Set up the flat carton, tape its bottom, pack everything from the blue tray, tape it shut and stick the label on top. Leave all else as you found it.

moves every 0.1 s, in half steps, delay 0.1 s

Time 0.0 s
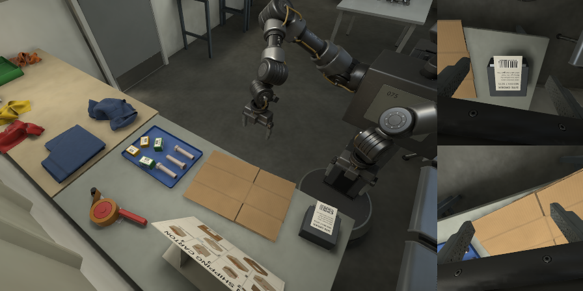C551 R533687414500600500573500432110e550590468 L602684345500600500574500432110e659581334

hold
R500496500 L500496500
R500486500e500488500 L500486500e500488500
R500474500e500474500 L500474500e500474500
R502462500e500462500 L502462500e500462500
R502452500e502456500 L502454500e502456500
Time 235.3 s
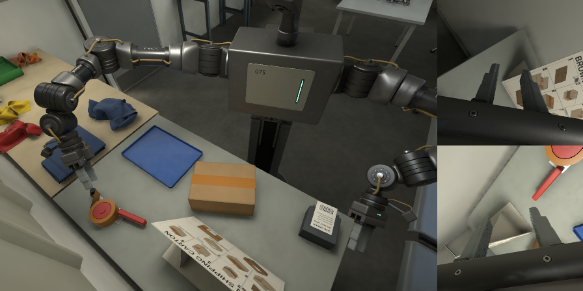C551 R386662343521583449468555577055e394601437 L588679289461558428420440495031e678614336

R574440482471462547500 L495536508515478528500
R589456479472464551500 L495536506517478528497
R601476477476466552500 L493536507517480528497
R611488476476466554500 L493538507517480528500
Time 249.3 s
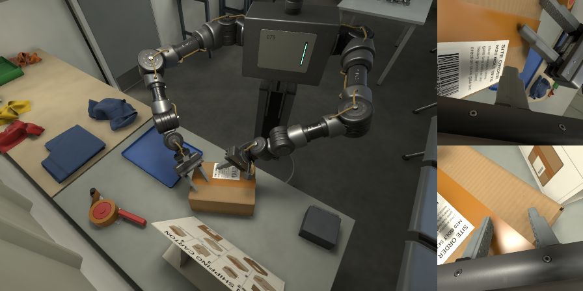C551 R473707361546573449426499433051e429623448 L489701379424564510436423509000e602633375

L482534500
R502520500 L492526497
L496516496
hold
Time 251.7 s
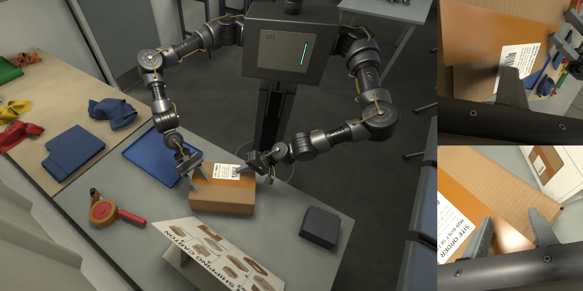C551 R473703360545574450426500433052e428619449 L510701375424564510436423508000e621631371

R486404523500498500533 L534410500500500500540e539432488
R472404537500498500500e477434548 L549408497500500500540e555434494
R459410548502500500540 L559412492500502500540e567436495
R454410549502500500527 L566412489500502500540
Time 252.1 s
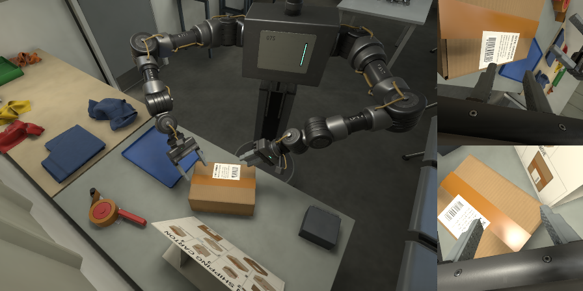C551 R469685366545574450426499432090e425610455 L518684374424564509436423508046e628621369

R456420550 L563422491500500500540
R472444533 L541448494500500500540
R491478513500500500500 L516480500502502500528
hold
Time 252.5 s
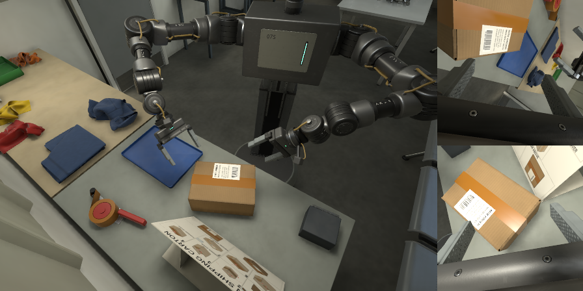C551 R462671374545574450426500432110e420600468 L528671373424564509436423509104e641610370

R498504496 L496504496500500500500
L498502498
hold
hold
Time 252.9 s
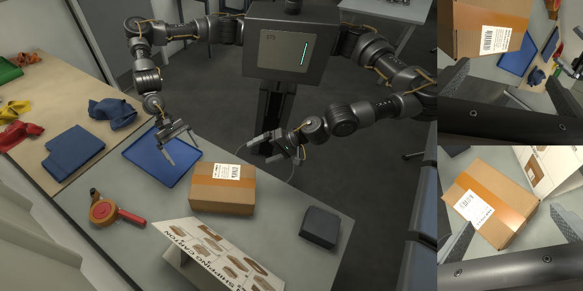C551 R461672373545574451426500433110e420600468 L528671373424564510436423509110e642610370

hold
R502500500 L502500500
L504500500
R502498500
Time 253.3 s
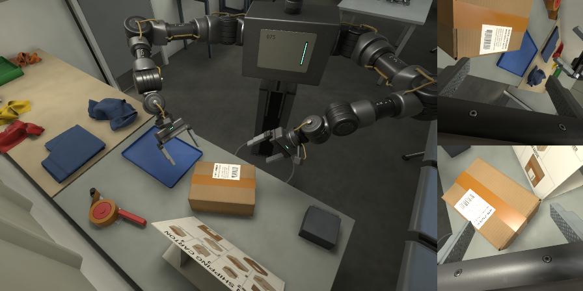C551 R462672374545574451426500433110e420600468 L528671373424564510436423509110e642610370

L502498502
hold
hold
hold
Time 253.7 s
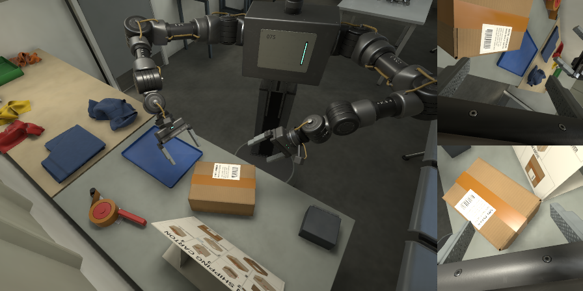C551 R462671374545574451426500433110e420600468 L529671373424564510437423509110e642610370

hold
hold
hold
hold
